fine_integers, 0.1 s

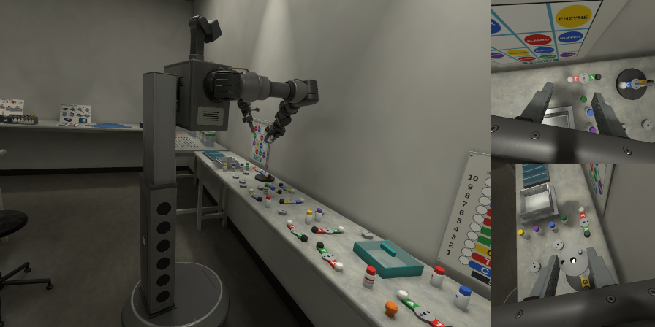R 592 79 259, 13 65 -75, 98 -20 0, 41. L 657 346 284, 36 -20 -91, -49 -87 0, 58. Base. Camera -413 -1085 467, 57 79 -24, 82 -56 9
59185,7854,25943,-19952,-16281,-7584,4065,65671,34594,28419,28751,-7530,6178,5762,0,0,0

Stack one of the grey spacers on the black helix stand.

59208,7868,25522,-19955,-16282,-7575,3475,65659,34616,28437,28756,-7530,6176,5762,1,0,0
